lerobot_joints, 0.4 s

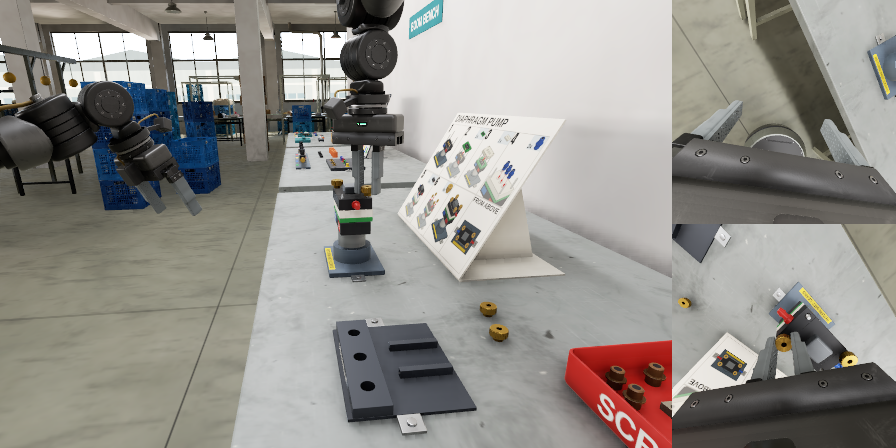R joints 82 17 -105 72 -72 -2 -42, 581 -176 156, 0 0 -100, -13 99 0, 20. L joints -6 2 -16 121 0 -90 16, 426 157 111, 40 -11 -91, -3 -99 11, 110. Torso joints 911. Base. Camera -7 -512 298, 79 54 -29, 56 -83 -2
{"right_j1.pos": 82.0, "right_j2.pos": 16.9, "right_j3.pos": -104.8, "right_j4.pos": 71.9, "right_j5.pos": -71.6, "right_j6.pos": -2.0, "right_j7.pos": -41.9, "right_grip.pos": 18, "left_j1.pos": -5.9, "left_j2.pos": 2.0, "left_j3.pos": -16.4, "left_j4.pos": 121.3, "left_j5.pos": 0.2, "left_j6.pos": -90.3, "left_j7.pos": 16.2, "left_grip.pos": 100, "t1.pos": 911.3, "forward.pos": 0.0, "left.pos": 0.0, "turn_left.pos": 0.0}

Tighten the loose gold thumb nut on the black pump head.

{"right_j1.pos": 80.9, "right_j2.pos": 17.1, "right_j3.pos": -102.4, "right_j4.pos": 71.3, "right_j5.pos": -73.1, "right_j6.pos": -3.3, "right_j7.pos": 14.6, "right_grip.pos": 0, "left_j1.pos": -6.0, "left_j2.pos": 1.9, "left_j3.pos": -16.1, "left_j4.pos": 121.2, "left_j5.pos": 0.3, "left_j6.pos": -90.1, "left_j7.pos": 15.9, "left_grip.pos": 100, "t1.pos": 912.2, "forward.pos": -0.2, "left.pos": -0.1, "turn_left.pos": 0.0}
